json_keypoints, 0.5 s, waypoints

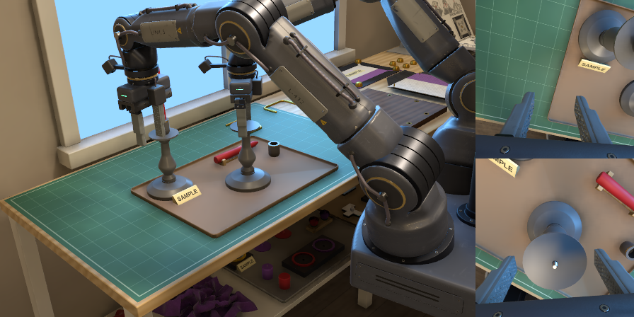R 530 -4 160, 0 0 -100, 50 -87 0, 90. L 600 237 206, -1 -1 -100, 0 -100 1, 46. Base. Camera -233 1010 668, 56 -71 -43, -80 -59 -5
{"right": {"points": [529.4, -3.8, 280.0, 502.1, 43.6, 159.9, 557.1, -51.9, 160.2]}, "left": {"points": [601.4, 237.7, 326.2, 600.5, 203.6, 206.5, 600.5, 269.9, 206.0]}, "base": [0.0, 0.0, 0.000]}

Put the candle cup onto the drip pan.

{"right": {"points": [507.6, -34.7, 303.9, 471.8, 6.7, 183.7, 543.8, -76.8, 184.1]}, "left": {"points": [601.5, 237.7, 326.1, 600.6, 203.8, 206.4, 600.6, 270.1, 205.9]}}
